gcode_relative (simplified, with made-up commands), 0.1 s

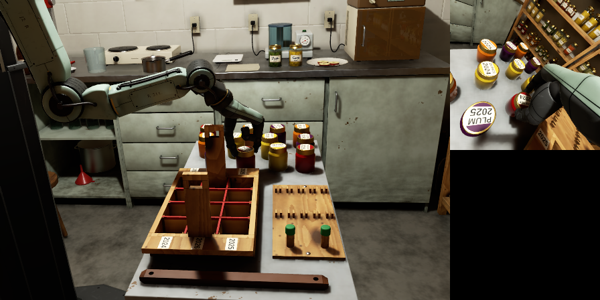R 520 306 72, 0 0 -100, 69 72 0, 25, tips 20 26 149, 19 88 150, 8 52 79, -13 49 70. Base. Camera 952 -715 531, -40 83 -38, 91 42 -5

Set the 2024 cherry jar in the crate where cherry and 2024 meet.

G91 G1 X1.2 Y-0.9 Z8.9 A0.0 B0.0 C0.0 S10.2
M100 (thumb) 0.0 -1.6 0.5
M100 (index) 0.1 1.1 0.5
